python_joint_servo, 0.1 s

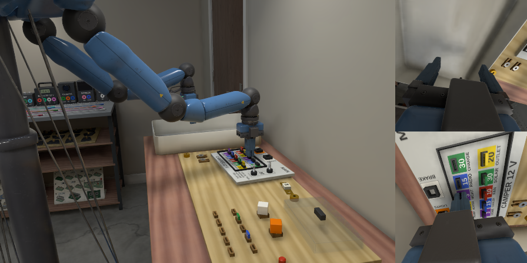R joints 13 35 60 0 -96 103, 623 -339 53, 1 0 -100, -90 44 0, 4. L joints -20 39 69 0 -108 0, 612 22 136, 0 0 -100, -34 -94 0, 94. Torso joints 739. Base. Camera -293 -1116 497, 62 74 -28, 76 -65 -4
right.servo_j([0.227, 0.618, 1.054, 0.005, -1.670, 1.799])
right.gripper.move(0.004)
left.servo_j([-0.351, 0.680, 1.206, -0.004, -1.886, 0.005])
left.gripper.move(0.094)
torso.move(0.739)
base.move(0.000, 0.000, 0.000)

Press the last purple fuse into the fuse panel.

right.servo_j([0.227, 0.628, 0.988, 0.000, -1.623, 1.799])
right.gripper.move(0.000)
left.servo_j([-0.352, 0.694, 1.179, -0.004, -1.877, 0.006])
torso.move(0.737)
